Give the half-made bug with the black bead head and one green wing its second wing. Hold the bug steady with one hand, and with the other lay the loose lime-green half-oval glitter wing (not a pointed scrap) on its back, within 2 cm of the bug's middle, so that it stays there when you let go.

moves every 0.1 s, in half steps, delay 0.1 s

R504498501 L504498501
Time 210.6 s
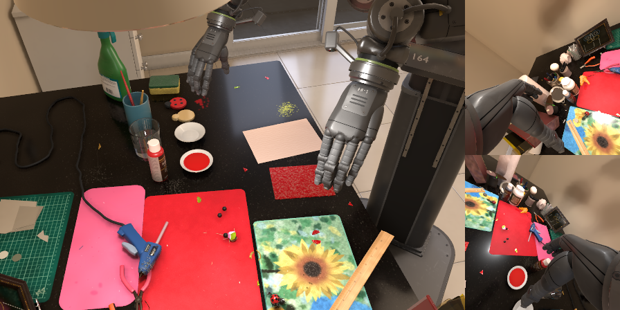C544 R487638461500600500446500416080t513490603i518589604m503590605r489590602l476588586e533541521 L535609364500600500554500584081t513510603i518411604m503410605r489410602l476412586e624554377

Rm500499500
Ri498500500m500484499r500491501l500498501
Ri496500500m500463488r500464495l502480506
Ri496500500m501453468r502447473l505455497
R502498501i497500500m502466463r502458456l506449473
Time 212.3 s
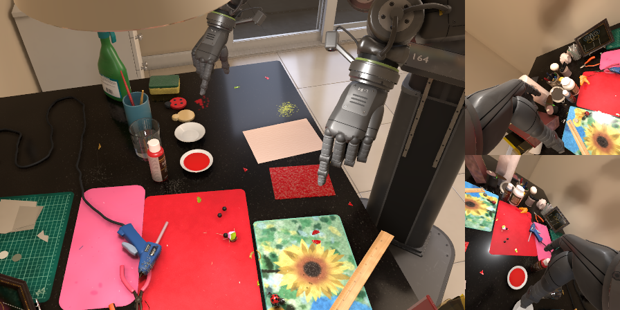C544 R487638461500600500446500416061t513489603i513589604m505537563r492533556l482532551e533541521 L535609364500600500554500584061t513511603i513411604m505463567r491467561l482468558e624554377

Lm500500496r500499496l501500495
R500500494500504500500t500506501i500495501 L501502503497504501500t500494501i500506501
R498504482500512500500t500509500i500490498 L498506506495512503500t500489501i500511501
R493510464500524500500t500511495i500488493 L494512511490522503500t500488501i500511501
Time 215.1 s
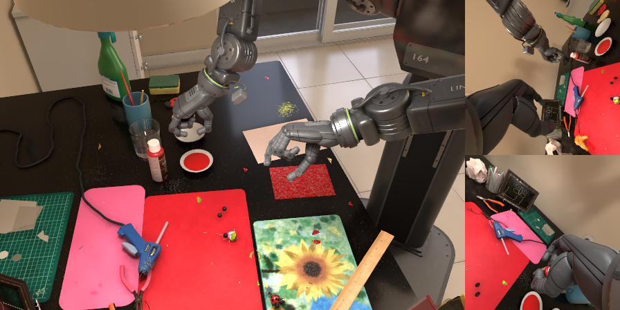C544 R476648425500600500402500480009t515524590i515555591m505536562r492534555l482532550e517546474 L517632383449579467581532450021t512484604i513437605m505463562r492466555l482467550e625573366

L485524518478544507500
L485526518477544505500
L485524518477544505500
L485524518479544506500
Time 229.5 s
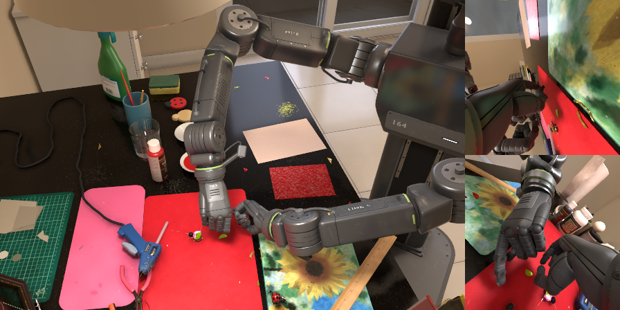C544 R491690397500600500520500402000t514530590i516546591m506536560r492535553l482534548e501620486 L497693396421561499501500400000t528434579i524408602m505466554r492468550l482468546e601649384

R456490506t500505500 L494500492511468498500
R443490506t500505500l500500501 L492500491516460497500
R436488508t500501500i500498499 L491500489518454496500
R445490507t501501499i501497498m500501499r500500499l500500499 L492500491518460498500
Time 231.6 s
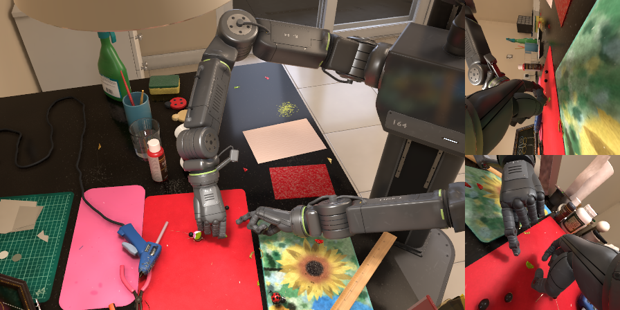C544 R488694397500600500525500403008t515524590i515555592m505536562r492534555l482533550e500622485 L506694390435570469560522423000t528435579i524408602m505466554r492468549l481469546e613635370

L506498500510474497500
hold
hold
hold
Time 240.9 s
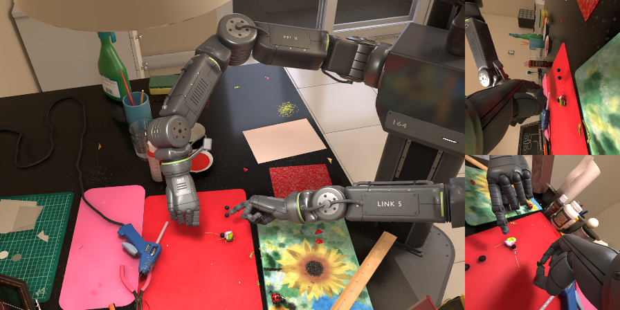C544 R474687399500600500527500404000t514529590i515547592m505537560r491534552l482533548e500624483 L503686391436569468561521424000t528435579i524407602m505466554r492468549l481469546e613635370

hold
hold
hold
L504500501
Lt499505506i498501500m500500501
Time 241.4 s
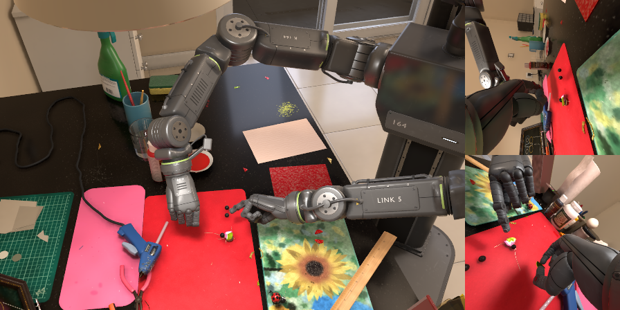C544 R474687399500600500527500404000t514529590i515547592m505537560r491534552l482533548e500624483 L503685391435569468559520422000t528435579i524407602m505466554r492468549l481469546e612631372

Lt497523520i494502501m500499503r500500501
Lt492549526i491502501m501499504r500499503l501499501
Lt489563518i492503502m501498507r500498505l501499503
Lt488554505i494502501r500498505l501499503
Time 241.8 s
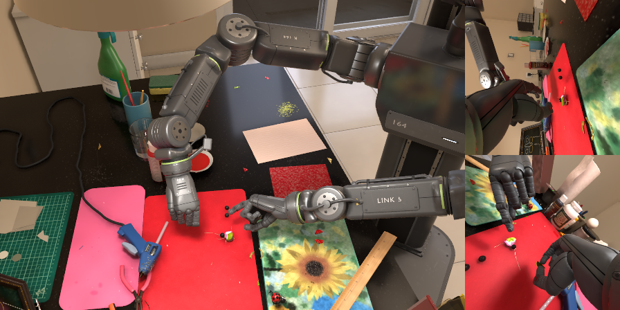C544 R474687399500600500527500404000t514529590i515547592m505537560r491534552l482533548e500624483 L503685391435569468559520422007t525456599i519409603m505466556r492468550l482468546e612631372

Lm500498504l500500501
Ll500500501
Ll500500502
L503498503500502500500t499495501i500503501
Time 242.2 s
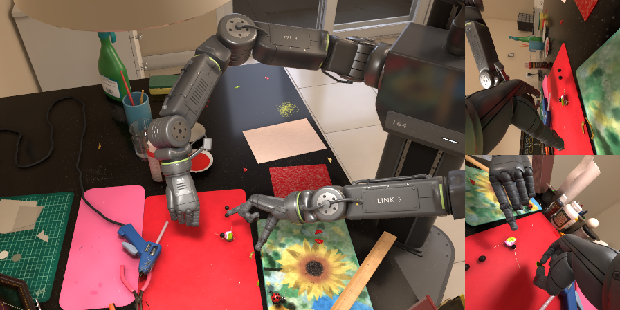C544 R474687399500600500527500404000t514529590i515547592m505537560r491534552l482533548e500624483 L503685391435569468559520422060t513509604i513411604m505463562r492466555l482468549e612631372

L500504506497508501500t499488501i500508502
L496508507493516502500t500485501i500511502
L492510510489522502500t500489500i500512501
L491510508487526502500t500490500i500511500
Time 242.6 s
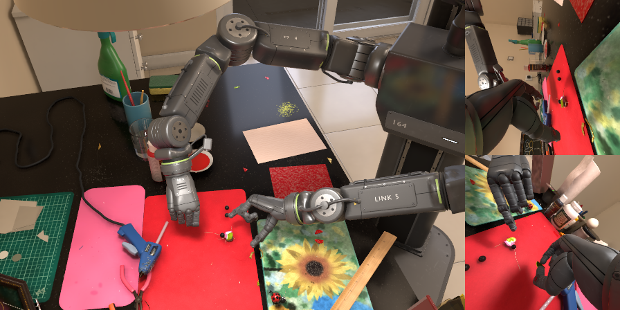C544 R474687399500600500527500404000t514529590i515547592m505537560r491534552l482533548e500624483 L502686392433568470555519419042t513496605i513421606m505463562r492466555l482468550e611628374

L490512509487526502500t500489500i500509500e464484543
R504498501 L490512509487528500500t500495500i500509500e469500536
R513500500 L490512509487528500500t500497500i500508500e474514527
R523502499500504500500 L490514509487528500500t500498500i500504500e475522525
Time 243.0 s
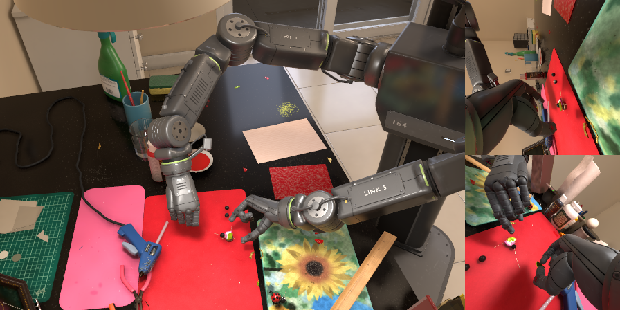C544 R474687399500600500527500404000t514529590i515547592m505537560r491534552l482533548e500624483 L500688393428565476543514411026t513487605i513433606m505463562r492466555l482468550e605624380

R539504498500508500500 L492514510487526502500i500503500e477528520
R549506498500512500500 L490514511489526502500i500504499l500499499e478534520
R558506498499512502500 L490514509489526502500t500498500i500501500l500499500e481538519
R559508499500512500500 L490512509489526502500e477542520
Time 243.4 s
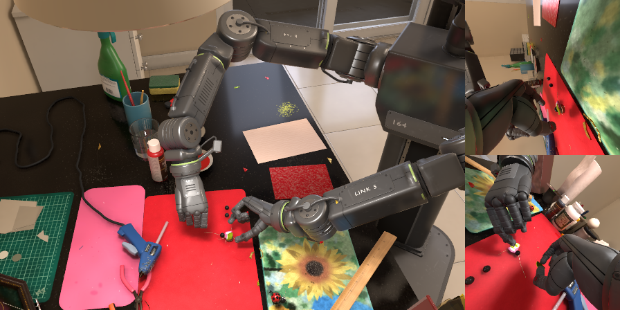C544 R479688398500600500524500403000t514529590i515547592m505537560r491534552l482533548e500622485 L498690395425564482530508405022t513485605i513437606m505463562r492466555l482468550e602628384

R553508499500510500500 L490514509487526502500i500499500e478546520
R542506500500508500500 L490512509487526502500e482546523
R528504499500506500500
L499504504496510501500
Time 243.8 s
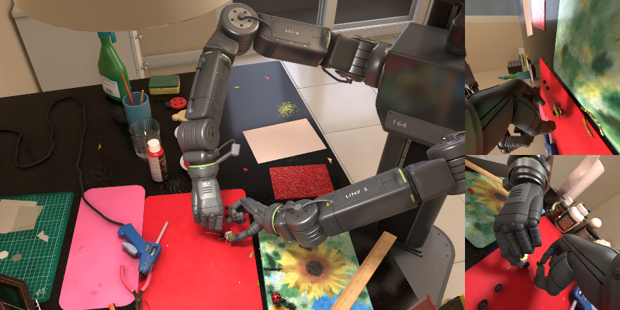C544 R487689398500600500518500402000t514529590i515547592m505537560r491534552l482533548e501619487 L496692396422562490514501401021t513484605i513437605m505463562r492466555l482467550e599634387

hold
hold
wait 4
L502498501
hold
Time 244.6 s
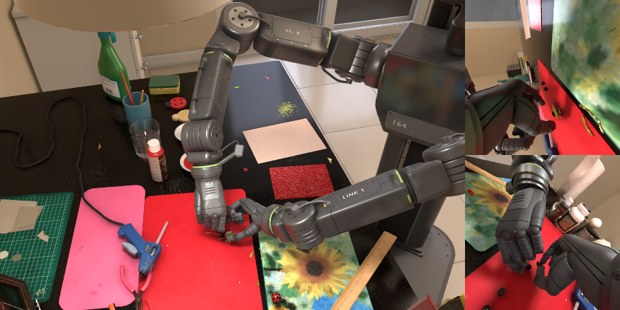C544 R488690397500600500517500401000t514529590i515547592m505537560r491534552l482533548e501619487 L495693397422561491511500401021t513484605i513437605m505463562r492466555l482467550e598636388

hold
hold
L504504499
L504510499
L504516499
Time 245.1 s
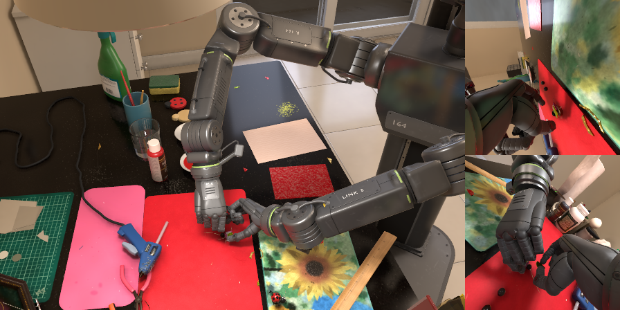C544 R488690397500600500517500401000t514529590i515547592m505537560r491534552l482533548e501619487 L495693397422561491511500401021t513484605i513437605m505463562r492466555l482467550e598636388

Re499504497 L504520499e500530500
L504518499e499532497
L504516499
hold
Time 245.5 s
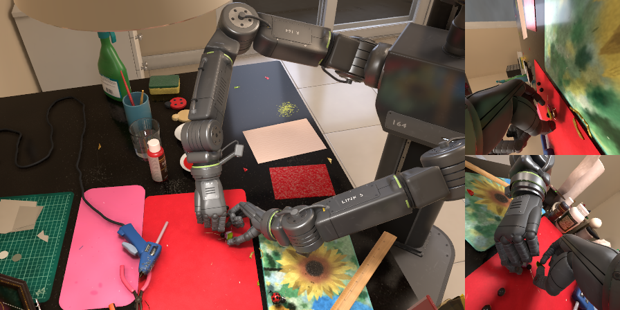C544 R488690397500600500517500401000t514529590i515547592m505537560r491534552l482533548e501619487 L495696396422561491511500401021t513484605i513437605m505463562r492466555l482467550e598640388

hold
hold
hold
Lt500494500i500505500
hold
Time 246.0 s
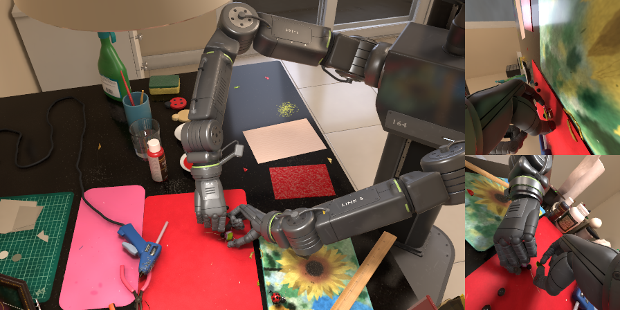C544 R488690397500600500517500401000t514529590i515547592m505537560r491534552l482533548e501619487 L495697396422561491511500401021t513484605i513437605m505463562r492466555l482467550e599641387

Lt500494500i500505500
Lt500494500i500505500
Li500505500
Lt500499499i500502499
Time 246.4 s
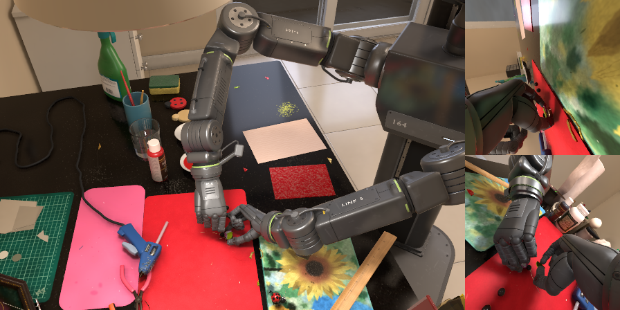C544 R488690397500600500517500401000t514529590i515547592m505537560r491534552l482533548e501619487 L495697396422561491511500401012t513477605i513443606m505463562r492466555l482467550e599641387

Lm500500499l500500499
Lr500500499
Li500501500
Lm500500499
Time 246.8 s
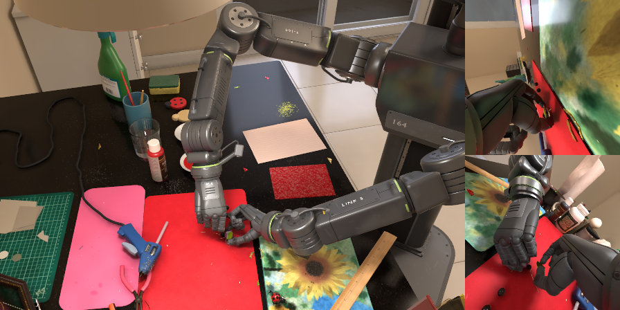C544 R488690397500600500517500401000t514529590i515547592m505537560r491534552l482533548e501619487 L495697396422561491511500401012t513478604i513443605m505463562r492466555l482467549e599641387

Lt500498500
hold
hold
hold
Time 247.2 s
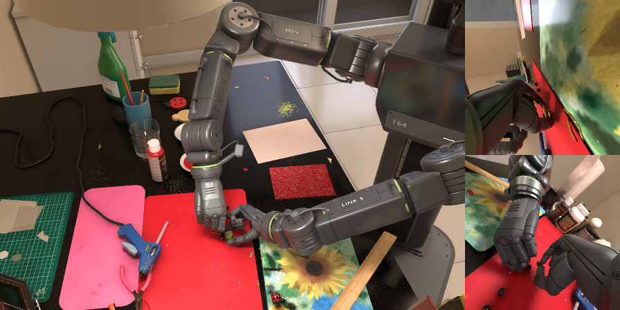C544 R488690397500600500517500401000t514529590i515547592m505537560r491534552l482533548e501619487 L495697396422561491511500401012t513477605i513443605m505463561r492466554l482467549e599641387

R503504497
R502510494
R503514492
R503516491
hold
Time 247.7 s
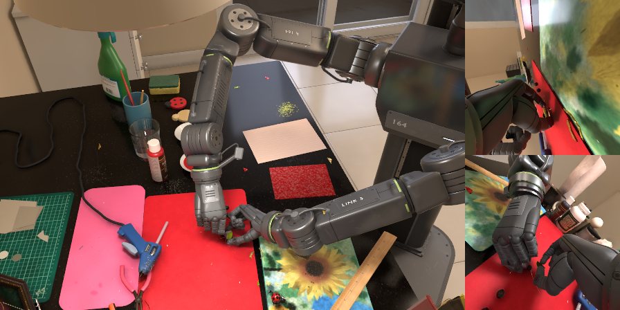C544 R488691396500600500517500401000t514529590i515547592m505537560r491534552l482533548e501619485 L495697396422561491511500401012t513477605i513443605m505463561r492466554l482467549e599641387

R503506497
hold
hold
hold
R506502502498500506500 Ll501500499
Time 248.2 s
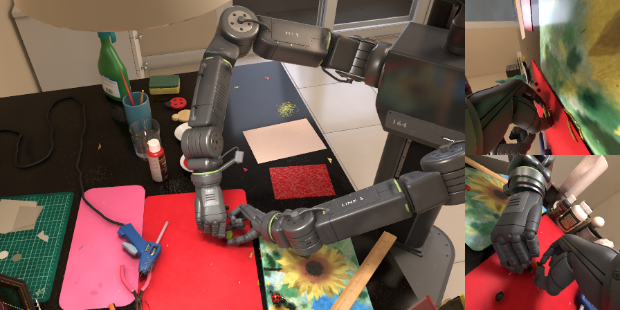C544 R488693396500600500517500401000t514529590i515547592m505537560r491534552l482533548e501620484 L495697396422561491511500401012t513477605i513443605m505463561r492466554l482467549e599641387

R510506501497500509500t500501500r500500501
R514512503497502514500
R516516503497500514500
R514516503499500510500
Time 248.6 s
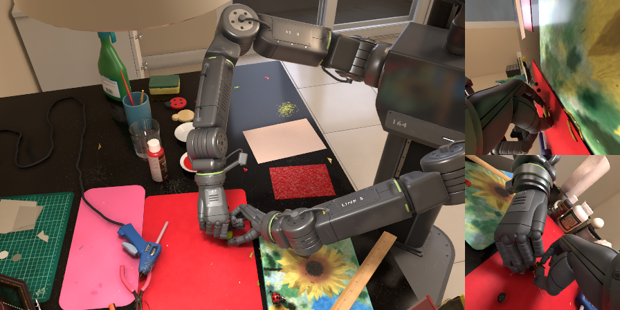C544 R489694396495600499516500401000t514529591i516547591m505537560r492534553l482533548e501619484 L495697396422561491511500401012t513477605i513443605m505463561r492466554l483467549e599641387

R512512502 Li500502500
R508508501
R508506503499500502500
R506504502
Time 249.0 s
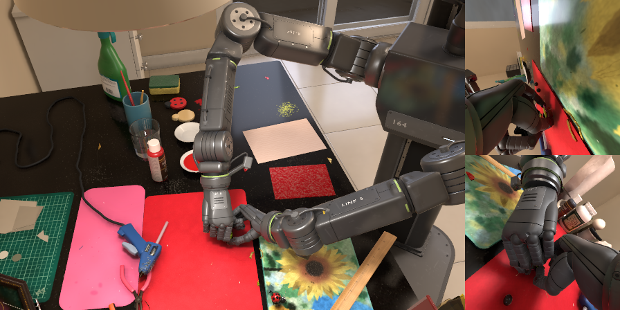C544 R490696396492600499516500401000t514529591i516547591m505537560r492534553l482533548e501617483 L495697396422561491511500401012t513477605i513443606m505463561r492466554l483467549e599641387

hold
Li500502499
hold
hold
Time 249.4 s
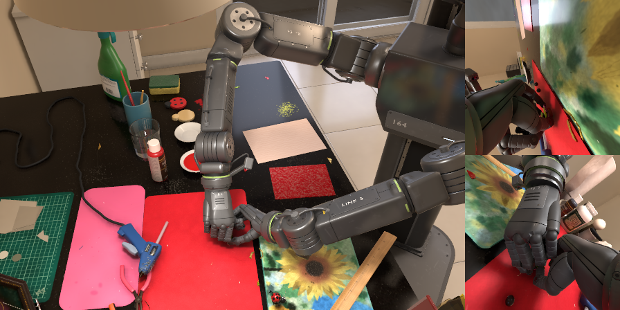C544 R491697396491600498516500401000t514529591i516547591m505537560r492534553l482533548e502617483 L495697396422561491511500401012t513478605i513443605m505463561r492466554l483467549e598641387

hold
Ri500499500
Rt500499500i500499500
Ri500501500
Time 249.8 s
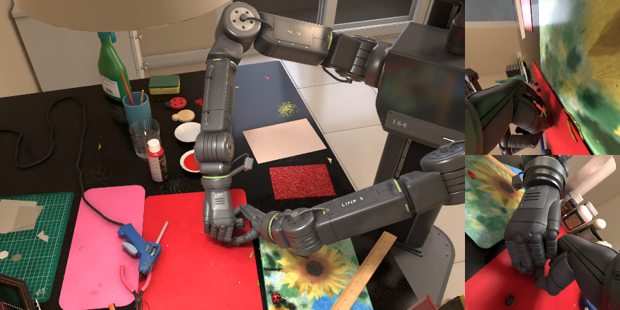C544 R491697396491600498516500401000t514529591i515547592m505537560r492534553l482533548e502617483 L495697396422561491511500401012t513478605i513443605m505463561r492466554l483467549e598641387

Rt500498500i500502500
Rt500497500i499506500m500500501r500500501l500500501
Rt500498500m500500502
Rt500499500r500500502l500500501
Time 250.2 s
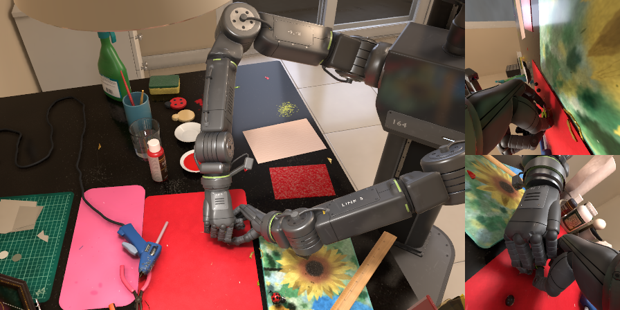C544 R491697396491600498516500401004t514526591i515550592m505537560r492534554l482533549e502617483 L495697396422561491511500401012t513478605i513443605m505463561r492466554l483467549e598641387

Rl500500501
Rm500500501
R502496501
Rt500501500
hold
R504496501
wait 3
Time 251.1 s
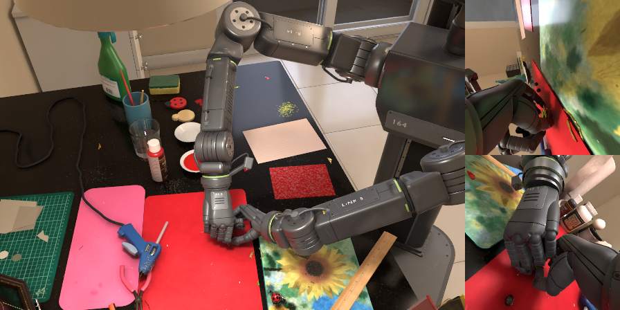C544 R491697396491600498516500401005t514527591i515553592m505537562r492534555l482533550e502617483 L495697396422561491511500401012t513478605i513443605m505463561r492466554l483467549e599641387

R502494501 Li500501500
R498488499 Lt500499500
R492476499 L506494502t500501500i500499500
R487464502 L509488503t500502500i500499500
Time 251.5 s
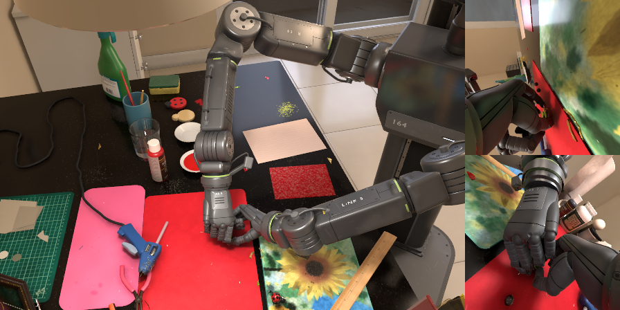C544 R491696396491600498516500401005t514527591i515553592m505537562r492534555l482533550e502617483 L495697396422561491511500401012t513478605i513443605m505463561r492466554l483467549e599641387

R485444508 L516478503t500502500i500498500e514486477
R485428514e506482527 L527470503t500503500i500497500e524476466
R488426517 L540458505t500506500i500495500m500500501r500500501l500500501e538464450
R492436516 L552450507e553454442
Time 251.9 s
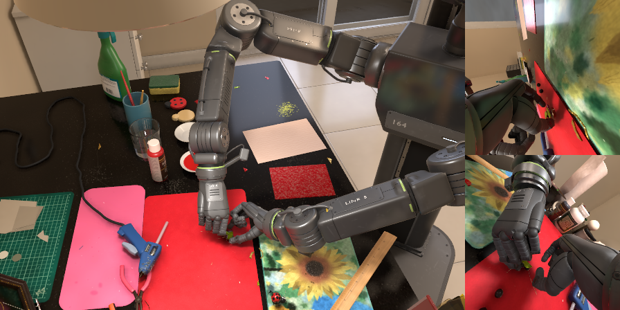C544 R488689397491600498516500401005t514527591i515553592m505537562r492534555l482533550e502616487 L497695397422562491512500401016t513480605i513441605m505463561r492466554l483467549e601639384

R496458511 L554450508m500500501e552458446
L548456508500502500500e541466459
L532470505m500500501e528484474
R502496501 L518484504e516490489
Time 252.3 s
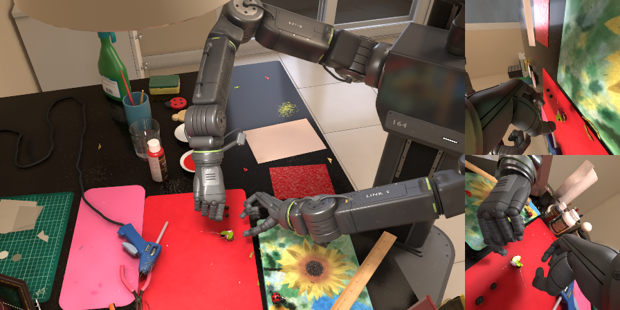C544 R487681399491600498516500401005t514527591i515553592m505537562r492534555l482533550e503613490 L504688397422561491512500401022t513485605i513437605m505463562r492466555l482467549e608631375

hold
hold
L504498501
hold
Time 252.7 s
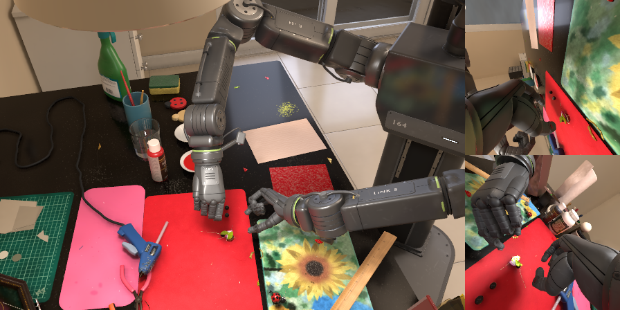C544 R486681399491600498516500401005t514527591i515553592m505537562r492534555l482533550e503613490 L506686398422562491511500401023t513485605i513437605m505463562r492466555l482467549e610630374

hold
hold
hold
hold
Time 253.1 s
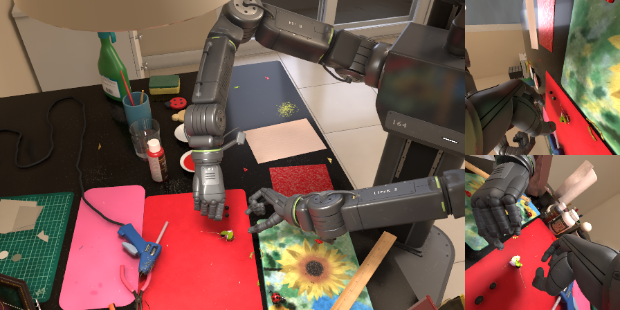C544 R487681399491600498516500401005t514527591i515553592m505537562r492534555l482533550e503613490 L506686398422562491511500401023t513485605i513437605m505463562r492466555l482467549e610630374

hold
hold
hold
hold
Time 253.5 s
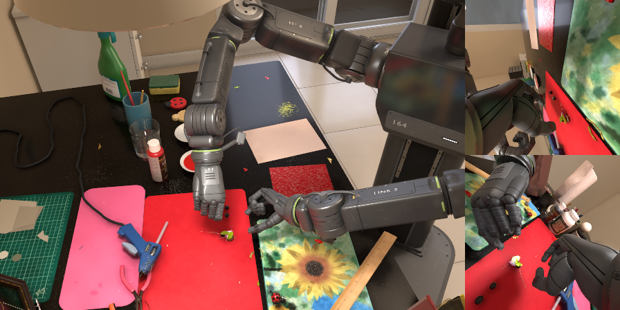C544 R487681399491600498516500401005t514527591i515553592m505537562r492534555l482533550e503613490 L506686398422562491511500401023t513485605i513437605m505463562r492466555l482467549e610630374

done
